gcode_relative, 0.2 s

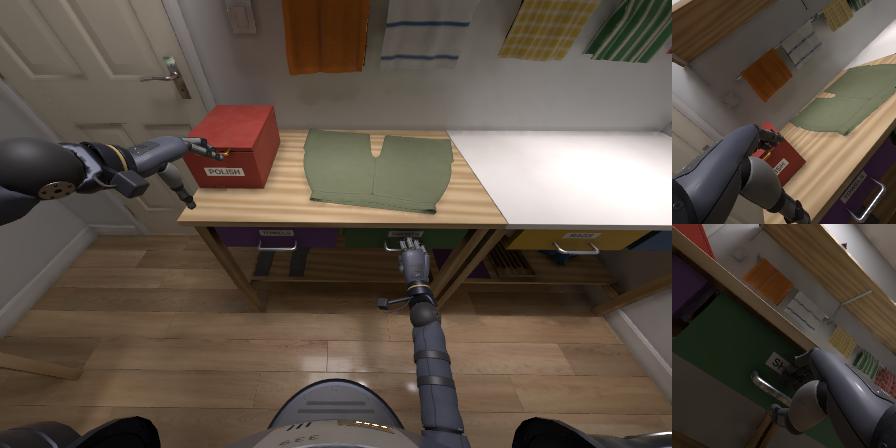R 550 -209 37, 82 -1 -57, 57 -1 82, 34, tips 15 23 124, 21 72 125, 4 73 125, -12 72 122, -27 74 109. L 514 279 346, 39 -14 -91, -85 31 -42, 96, tips 15 12 123, 21 -106 124, 4 -106 125, -13 -107 122, -28 -104 102. Base. Head 0 48. Camera 129 0 633, 67 0 -74, 0 -100 0

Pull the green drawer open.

T1 G91 G1 X4.3 Y-0.7 Z-2.7 A0.0 B0.0 C0.0 S28.0
T1 M100 (thumb) 0.1 -2.0 1.5
T1 M100 (index) 0.0 -0.3 -0.1
T1 M100 (middle) -1.0 -0.6 0.0
